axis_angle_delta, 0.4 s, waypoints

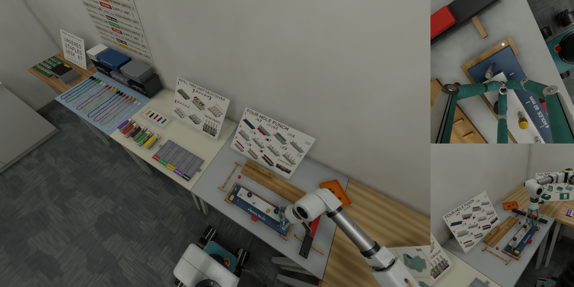R 398 -179 81, 0 0 -100, -49 87 0, 10, tips 0 -10 199, 10 7 201, -10 7 201. Base. Camera 92 29 1044, 45 29 -85, 54 -84 -1

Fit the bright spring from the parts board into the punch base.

position: 0.5 0.1 -0.8; rotation: -0.01 1.00 0.00 8.8; gripper: 0.0; thumb: 0.0 0.5 -0.2; index: -0.7 -0.4 -0.3; middle: 0.8 -0.4 -0.2
base: 0.0 0.0 0.0
